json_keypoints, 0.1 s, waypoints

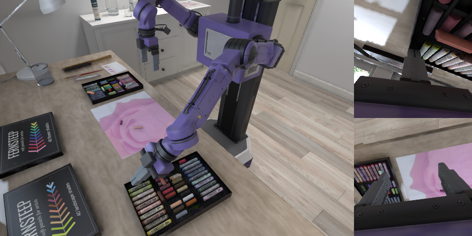R 485 -60 176, 0 0 -100, 0 100 0, 94. L 775 358 36, 66 -21 -72, 7 97 -21, 1. Camera 882 729 581, -44 -63 -64, -82 57 0
{"right": {"points": [484.8, -59.8, 295.5, 484.9, -116.7, 175.5, 484.9, -2.7, 175.6]}, "left": {"points": [695.3, 383.0, 122.2, 775.3, 368.3, 33.3, 773.8, 348.1, 37.7]}}

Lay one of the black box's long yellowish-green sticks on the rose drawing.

{"right": {"points": [485.4, -59.3, 296.3, 485.4, -116.2, 176.2, 485.4, -2.2, 176.3]}, "left": {"points": [694.7, 363.9, 127.2, 775.5, 369.9, 37.7, 773.6, 343.0, 38.2]}}
